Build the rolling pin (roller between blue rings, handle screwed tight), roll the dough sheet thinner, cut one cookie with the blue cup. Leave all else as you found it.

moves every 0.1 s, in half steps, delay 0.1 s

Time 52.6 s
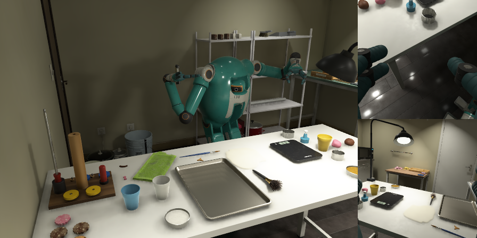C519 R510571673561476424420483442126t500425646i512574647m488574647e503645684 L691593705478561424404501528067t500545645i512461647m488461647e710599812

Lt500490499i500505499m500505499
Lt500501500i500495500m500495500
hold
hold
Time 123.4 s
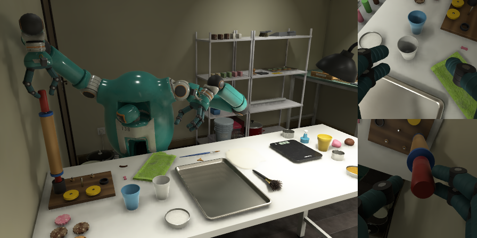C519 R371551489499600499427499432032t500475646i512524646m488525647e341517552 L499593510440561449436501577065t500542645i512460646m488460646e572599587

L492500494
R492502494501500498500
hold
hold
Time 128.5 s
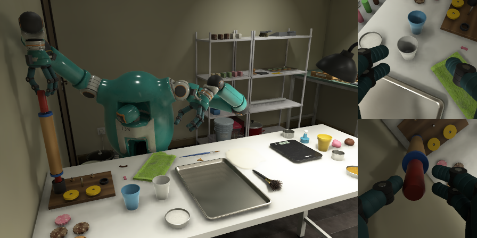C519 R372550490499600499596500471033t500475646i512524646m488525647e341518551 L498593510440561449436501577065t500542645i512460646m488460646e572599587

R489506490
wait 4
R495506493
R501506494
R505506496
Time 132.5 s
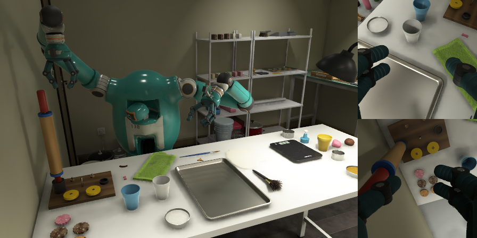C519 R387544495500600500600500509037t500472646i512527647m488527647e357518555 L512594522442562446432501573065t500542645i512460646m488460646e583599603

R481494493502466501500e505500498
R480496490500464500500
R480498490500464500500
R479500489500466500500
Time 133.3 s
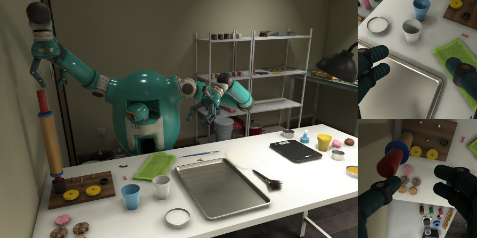C519 R378542491500600500581500558037t500472646i512527647m488527647e358519553 L512594522442562446432501573065t500542645i512460646m488460646e583599603

R479500489499464502500e506498496
R479502489499466502500e504500497
R479502489500468500500e505502496
R479496492500468500500e506500501
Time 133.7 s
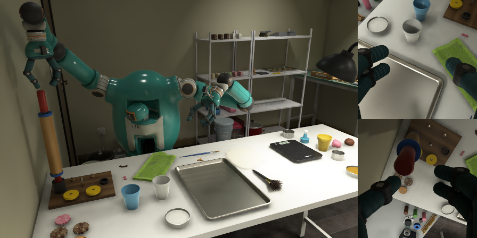C519 R373543489500600500563500578037t500472646i512527647m488527647e359519552 L512594522442562446432501573065t500542645i512460646m488460646e583599603

R483500494500474500500e504500500
R489502495500482500500
R495500497500490500500
hold
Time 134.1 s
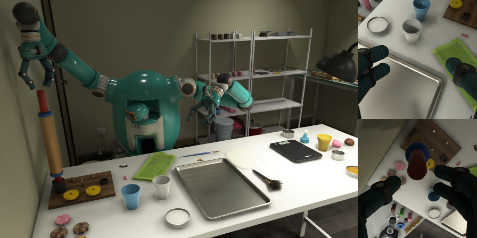C519 R370542487500600500549500587037t500472646i512527647m488527647e360519552 L512594522442562446432501573065t500542645i512460646m488460646e583599603

hold
hold
R498510499t500502500i500499500m500498500
R498520499t500507498i500495499m500495499
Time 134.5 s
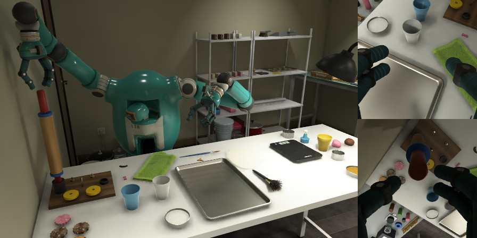C519 R370543487500600500548500588037t500472646i512527647m488526647e359520552 L512594522442562446432501573065t500542645i512460646m488460646e583599603

R496528500t500502500i500498500m500498500
R496532500t500507498i500494499m500494499
R497530501t500498501i500500501m500501501
R498520499m500501500
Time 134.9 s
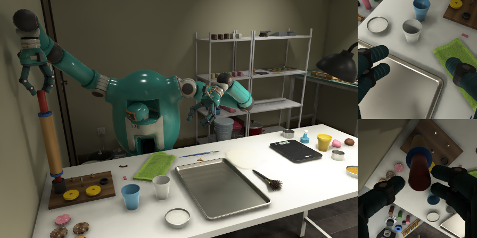C519 R369550487500600500548500588027t500478644i512523646m488522646e354522553 L512594522442562446432501573065t500542645i512460646m488460646e583599603

R498510499
Ri500501500
hold
Rt500504500i500495500m500496500
Rt500509500i500492500m500492500
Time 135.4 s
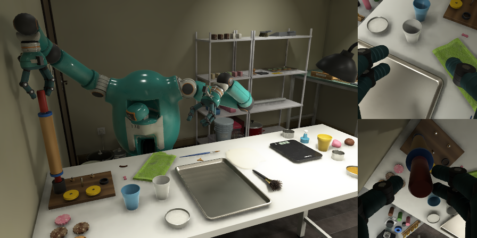C519 R369551487500600500548500588031t500475646i512524647m488524646e353522553 L512594522442562446432501573065t500542645i512460646m488460646e583599603

Rt500505499i500496499m500497499
Rt500503500i500497500m500498500
Ri500495500
Ri500495500m500501500
Ri500499500m500499500
Rt500507497i500497498m500496499
Rt500513495i500493497m500491498
Rt500515494i500489496m500489497
Rt500510496i500492497m500492497
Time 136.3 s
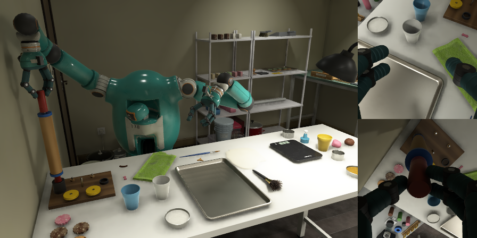C519 R369551487500600500548500588018t500482645i512517646m488519646e353522553 L512594522442562446432501573065t500542645i512460646m488460646e583599603

R500502500t500510496i500491497
R500506500500508500500
R500506500500546500500e499492506
R497506501500586500500t500511496m500492498
R497504501500606500500t500512496i500490497m500490498
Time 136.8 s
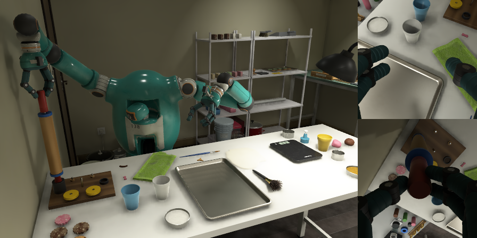C519 R369551487500600500567500574018t500482645i512517646m488519646e353521555 L512593522442561446432501573065t500542645i512460646m488460646e583599603

R497504501500610500500t500511496i500491497m500491498e505490507 Le501502498
R499504502499610502500t500512496i500490497m500490497
R499504502499610502500t500514495i500489496m500489496
R499504502500610500500t500515494i500488496e506488510
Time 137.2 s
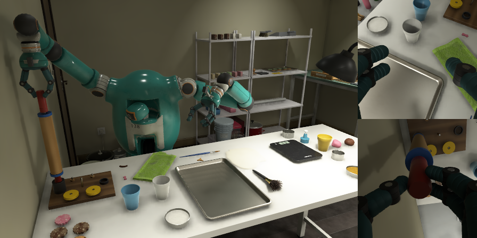C519 R369551488500600500600500500018t500483645i512517646m488518646e354519556 L512594522442562446432501573065t500542645i512460646m488460646e583599603

R497504501500610500500
R499504502500610500500
R501504503500610500500
R499504502500610500500e497500501
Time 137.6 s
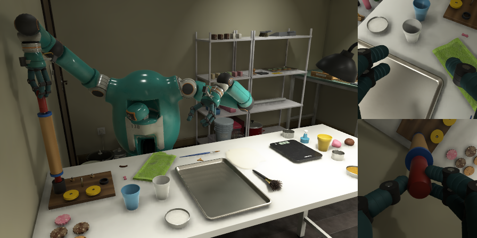C519 R369551488500600500568500426017t500483645i512517646m488518646e355517557 L512594522442562446432501573065t500542645i512460646m488460646e583599603

R500504500500608500500
R500504500500608500500
R503504499500610500500e498502499
R503504499500610500500
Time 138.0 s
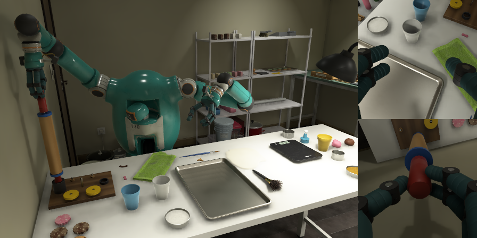C519 R369551488500600500492500400017t500483645i512517646m488518646e355517557 L512594522442562446432501573065t500542645i512460646m488460646e583599603

R501504498500610500500e496506500
R501504498499610502500
R501504498499610502500
R501504498500610500500
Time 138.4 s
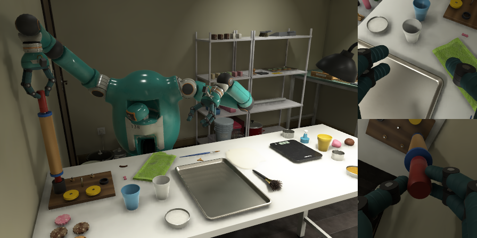C519 R370552488500600500421500439017t500483645i512517646m488518646e355517557 L512594522442562446432501573065t500542645i512460646m488460646e583599603

R499504497500610500500e499504497
R499504497500610500500
R499504497498602499500t500511496i500491497m500491497
R499504497500564500500t500504499i500497499m500497499
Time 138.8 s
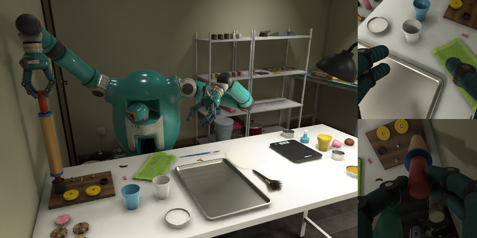C519 R370552488500600500401500516017t500483645i512517646m488518646e356517557 L512593522442562446432501573065t500542645i512460646m488460646e583599603

Rt500499500i500501500m500501500
R498504499500504500500t500498500i500502500m500502500
Rt500497500i500503500m500503500
Rt500496500i500504500m500504500
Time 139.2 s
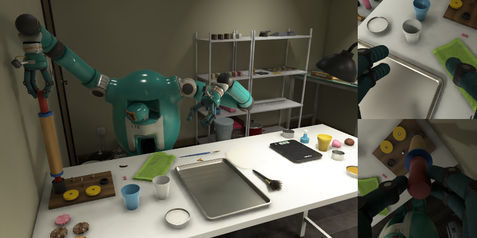C519 R370552487500600500406500535022t500480645i512519646m488521646e356517557 L512594522442562446432501573065t500542645i512460646m488460646e583599603

Rt500495500i500506500m500505500
Ri500504500m500502500
Rt500497500m500501500
Ri500501500
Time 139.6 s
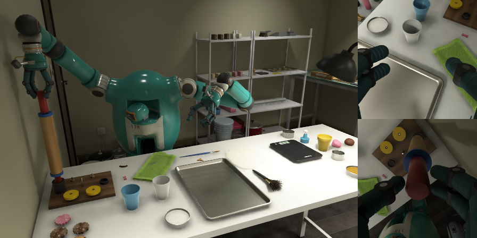C519 R370552488500600500406500535031t500475645i512524646m488524646e356517557 L512593522442562446432501573065t500542645i512460646m488460646e583599603

hold
hold
R502500501502454501500
R502500501502408501500
R499502502500392500500e489508495
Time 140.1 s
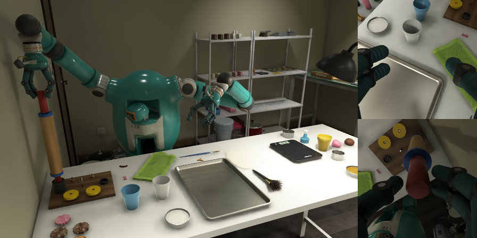C519 R370552488500600500400500491032t500475645i512524646m488524646e355518556 L512594522442562446432501573065t500542645i512460646m488460646e583599603

R498500504500392500500
R498498504500390500500
R499500502503390499500e496508494
R500500500503390499500
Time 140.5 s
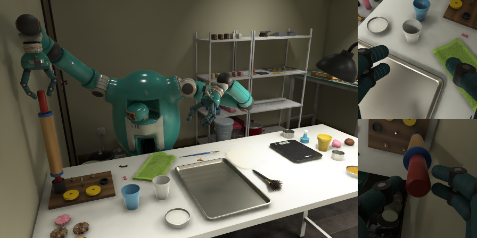C519 R369552488500600500440500420032t500475645i512524646m488524646e353520555 L512593522442562446432501573065t500542645i512460646m488460646e583599603

R498500499500392500500
R497502501500392500500
R497500501500392500500e495506497
R498500499500392500500
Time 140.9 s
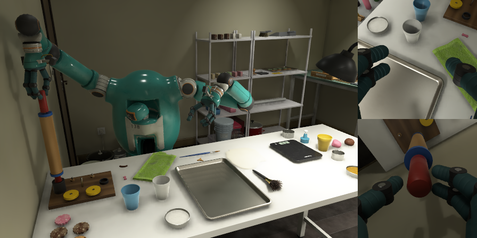C519 R369552488500600500507500400032t500475645i512524646m488524646e351522554 L512594522442562446432501573065t500542645i512460646m488460646e583599603

R498498499500390500500
R498500499502390501500e499508493
R498500499502390501500
R499500497503390499500
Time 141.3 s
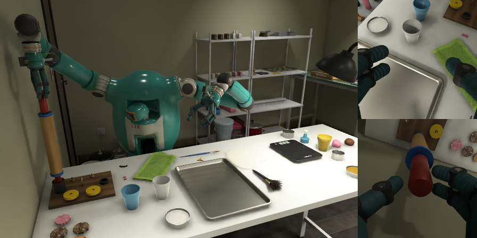C519 R369551488500600500579500438032t500475645i512524646m488524646e350524553 L512593522442562446432501573065t500542645i512460646m488460646e583599603

R499500497501392498500e501504494
R499500497500392500500
R501500498500390500500
R501500498500392500500
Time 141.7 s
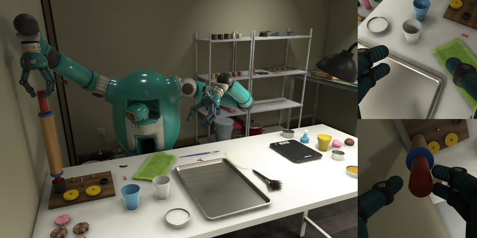C519 R368551488500600500599500517032t500475645i512524646m488524646e350526551 L512594522442562446432501573065t500542645i512460646m488460646e583599603

R501500498500392500500e504496497
R501500498500390500500
R503498499500398500500e505498496
R501500498500436500500
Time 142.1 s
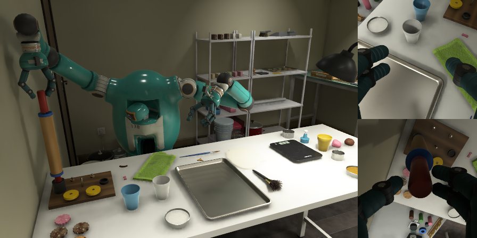C519 R369551487500600500556500583032t500475645i512524646m488524646e351526551 L512594522442562446432501573065t500542645i512460646m488460646e583599603

hold
hold
hold
Rt500507500i500492500m500493500
Rt500511500i500489500m500489500
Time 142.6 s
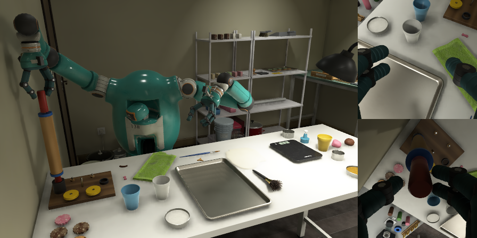C519 R369551487500600500548500588027t500478645i512521647m488522646e351526551 L512594522442562446432501573065t500542645i512460646m488460646e583599603

Rt500503500i500499500m500499500
Rt500504499i500497499m500497499
Rt500509496i500493497m500493497
Rt500515494i500488496m500488496
R500502500
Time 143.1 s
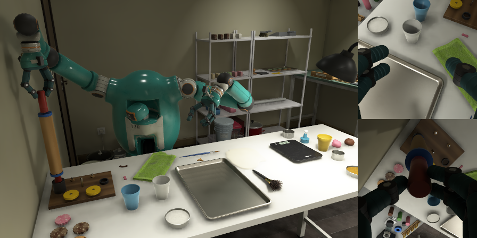C519 R369551487500600500548500588018t500482644i512517646m488518646e351526551 L512594522442562446432501573065t500542645i512460646m488460646e583599603

R500504500i500489497m500488497
R500506500500524500500t500513495
R497506501500568500500
R497506501500600500500m500489496e499490506
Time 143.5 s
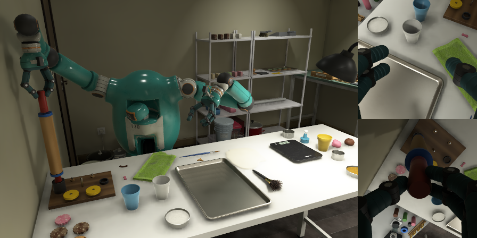C519 R369551488500600500567500574017t500482644i512517646m488518646e350526551 L512594522442562446432501573065t500542645i512460646m488460646e583599603

R497506501500608500500
R497506501502610501500
R497506501502612501500e502492505
R500504500499610502500
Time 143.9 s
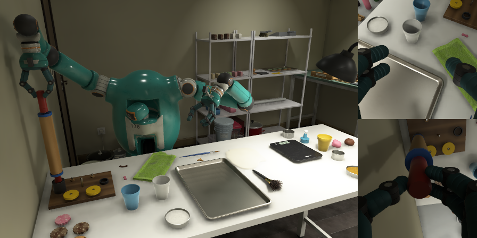C519 R368551488500600500600500501017t500482644i512517646m488518646e351524553 L512594522442562446432501573065t500542645i512460646m488460646e583599603

R500504500499610502500
R499504502500610500500e499492506
R499504502500612500500
R502504501500612500500e503488508
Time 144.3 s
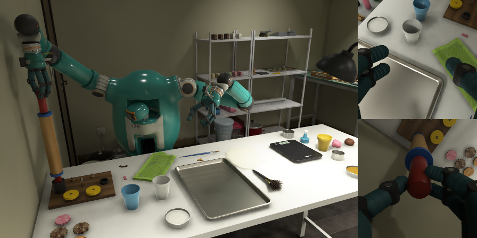C519 R368551488500600500568500427017t500482644i512517646m488518646e351522554 L512593522442561446432501573065t500542645i512460646m488460646e583599603

R502504501500610500500
R502504501500610500500
R501504498500610500500e508490506 Le501500498
R501504498499610502500
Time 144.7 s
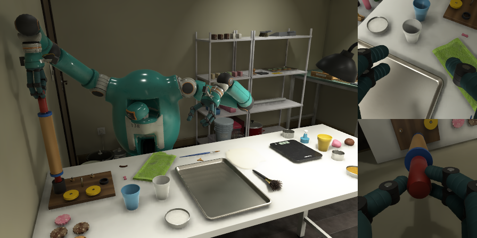C519 R369552488500600500481500402017t500482644i512517646m488518646e353520555 L512594522442562446432501573065t500542645i512460646m488460646e583599603

R503504499499610502500
R503504499500608500500e510488507
R501504498500610500500
R501504498500610500500
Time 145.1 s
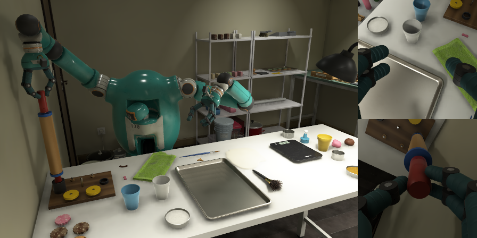C519 R370552488500600500421500439017t500482644i512517646m488518646e355518556 L512594522442562446432501573065t500542645i512460646m488460646e583599603

R499504497498610499500
R497504496500610500500
R499504497500610500500e501502498
R502504496500584500500t500507497i500495498m500494498
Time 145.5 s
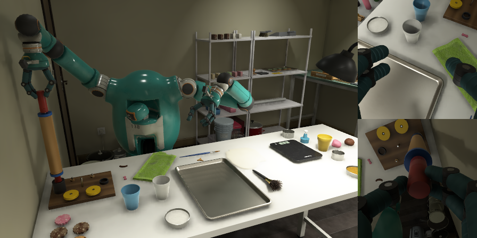C519 R370552488500600500403500525017t500482644i512517646m488518646e355517557 L512594522442562446432501573065t500542645i512460646m488460646e583599603

R499504497500542500500t500499500i500499500m500499500
Rt500498500i500502500m500501500
Rt500498500i500503500m500503500
Rt500497500i500505500m500504500
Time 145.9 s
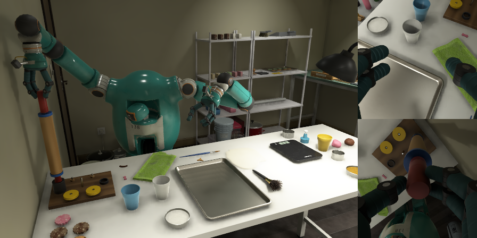C519 R370552488500600500406500535022t500480645i512518646m488519646e356517556 L512594522442562446432501573065t500542645i512460646m488460646e583599603

Rt500497500m500504500
hold
Ri500503500
Rt500498500m500501500
Rt500498501m500501501
hold
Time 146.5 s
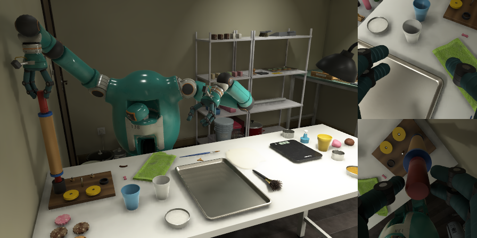C519 R370552487500600500406500535031t500475645i512523646m488524647e355517556 L512593522442562446432501573065t500542645i512460646m488460646e583599603

Ri500501501
Rm500501500
R502500501500474500500i500501500
R501500503500430500500
R499500502502402501500
R499502502502394501500
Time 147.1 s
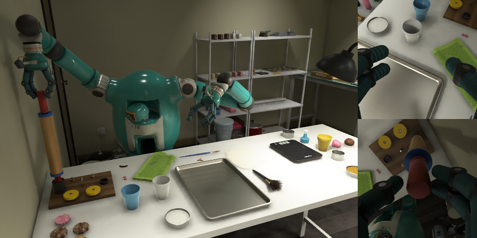C519 R370552488500600500400500501032t500475646i512524646m488525647e354519556 L512594522442562446432501573065t500542645i512460646m488460646e583599603

R499500502500392500500e490508497
R499500502500390500500
R499500502502390501500
R497502501503392499500e496508494
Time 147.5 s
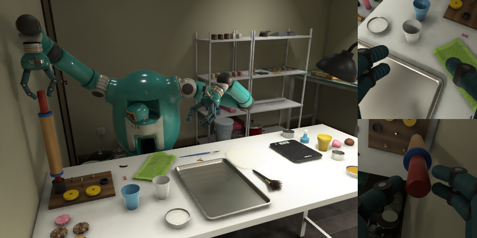C519 R370552488499600500440500420032t500475646i512525646m488525647e352521555 L512593522442562446432501573065t500542645i512460646m488460646e583599603

R497500501501392498500
R497498501500392500500
R497502501502392501500
R498500499500390500500e497506492
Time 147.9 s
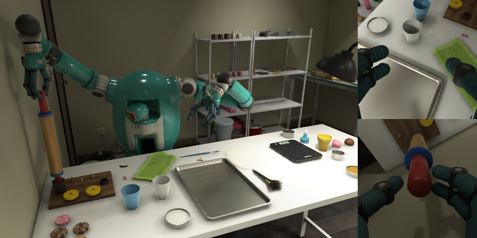C519 R369552489500600500507500400032t500475646i512525646m488525647e350524553 L512594522442562446432501573065t500542645i512460646m488460646e583599603

R499500497500390500500
R498498499500390500500
R498500499503392499500e501506494
R499500497502392501500
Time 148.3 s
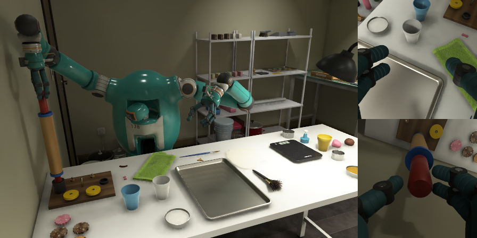C519 R369551488500600500579500439032t500475646i512525646m488525647e350525552 L512594522442562446432501573065t500542645i512460646m488460646e583599603

R499500497500392500500
R499498497500390500500e500506496
R499500497500390500500e504494500
R501500498500392500500
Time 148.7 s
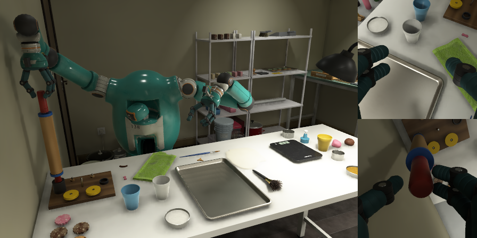C519 R368551488500600500596500527032t500475646i512525646m488525647e350526552 L512593522442561446432501573065t500542645i512460646m488460646e583599603

R504500497500392500500e504502493
R502498496500390500500
R501500498500414500500e502498501
R500502500502460501500
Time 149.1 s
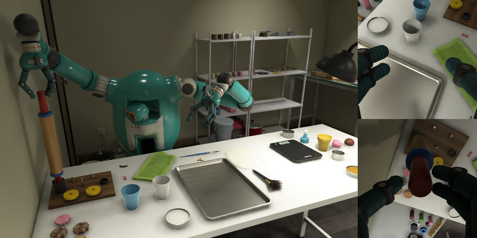C519 R369551487500600500557500582032t500475646i512525646m488525647e351526551 L512594522442562446432501573065t500542645i512460646m488460646e583599603

R502498501500490500500
hold
hold
hold
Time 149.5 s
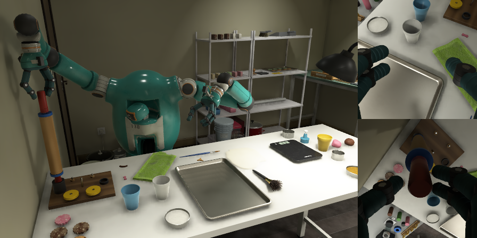C519 R369551487500600500548500588032t500475646i512525646m488525647e351526551 L512594522442562446432501573065t500542645i512460646m488460646e583599603

Rt500504500i500496500m500495500
Rt500511500i500489500m500488500
Rt500502499i500499500m500498499
Rt500507498i500495499m500494498
Rt500512495i500492497m500491496
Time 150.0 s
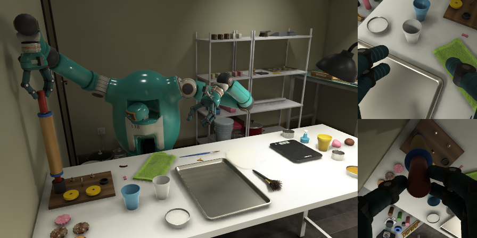C519 R369551487500600500548500588019t500482645i512519646m488519646e351526551 L512594522442562446432501573065t500542645i512460646m488460646e583599603

Rt500516494i500488496m500487496
hold
R500502500m500488496
R500506500500508500500
R499506502500546500500
R497506501500586500500t500514495i500490497
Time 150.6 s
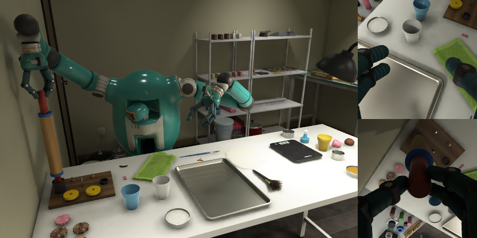C519 R369552487500600500561500580017t500483644i512518646m488518646e350526551 L512594522442562446432501573065t500542645i512460646m488460646e583599603

R497506501500606500500e499490506
R497504501502610501500
R497504501502610501500
R499506502500612500500e499490506
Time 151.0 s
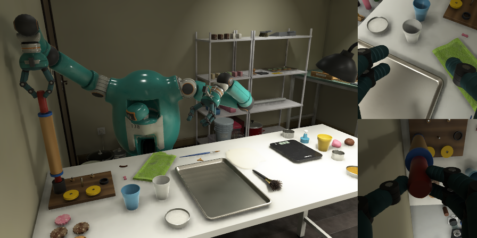C519 R368552488500600500600500501017t500483645i512518646m488518646e351525552 L512594522442562446432501573065t500542645i512460646m488460646e583599603

R499504502499612502500
R499504502499610502500
R502504501500610500500e502490505
R500504500500610500500
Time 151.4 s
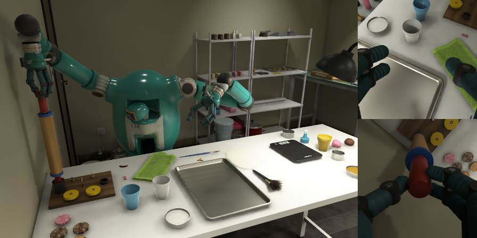C519 R369552488500600500575500434017t500483645i512518646m488518646e351522554 L512594522442562446432501573065t500542645i512460646m488460646e583599603

R500504500500610500500
R502504501500610500500e504488509 Le501500498
R502504501500610500500
R500504500500610500500
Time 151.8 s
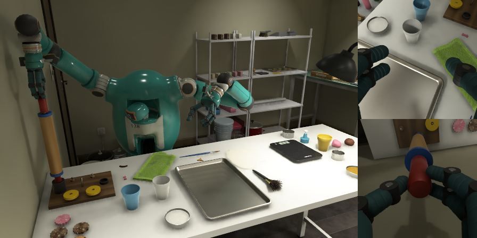C519 R369552489500600500502500400017t500483645i512518646m488518646e353520555 L512594522442562446432501573065t500542645i512460646m488460646e583599603

R501504498499610502500e508488511
R501504498499610502500
R501504498500608500500
R501504498500610500500e510490507
